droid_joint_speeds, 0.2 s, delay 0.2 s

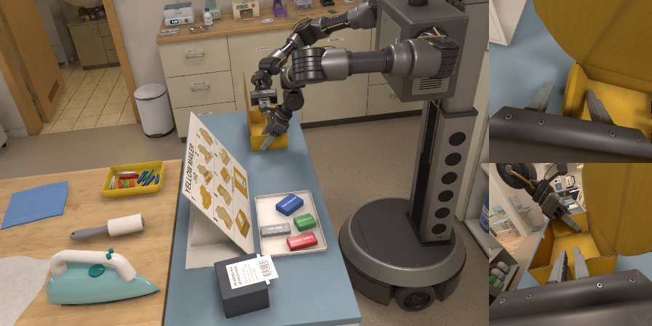R joints 67 39 -94 77 -14 45 -127, 576 -103 57, -1 97 -25, 100 2 2, 14. L joints 96 8 -121 100 -60 -34 2, 599 83 33, 58 -1 -82, 2 -100 2, 61. Torso joints 706. Base. Camera 600 1461 882, 5 -83 -56, -99 2 -11

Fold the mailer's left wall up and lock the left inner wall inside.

[0.00, 0.00, 0.00, 0.00, 0.00, 0.00, 0.00, 0.85, 0.00, 0.00, 0.00, 0.00, 0.00, 0.00, 0.00, 0.45, 0.000, 0.000, 0.000, 0.00]
